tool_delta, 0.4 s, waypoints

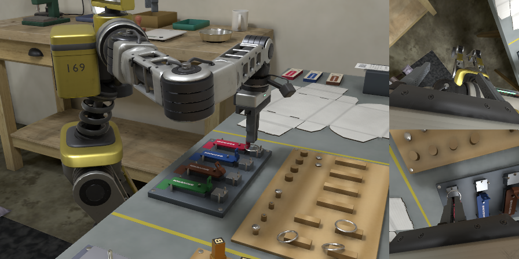R 136 404 916, 0 100 0, -46 0 -89, 5. L -139 155 1388, 0 100 0, 26 0 -96, 110. Base. Camera 457, 0 39 92, 100 0 0

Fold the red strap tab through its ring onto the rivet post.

R489500508500500500503 L500500500
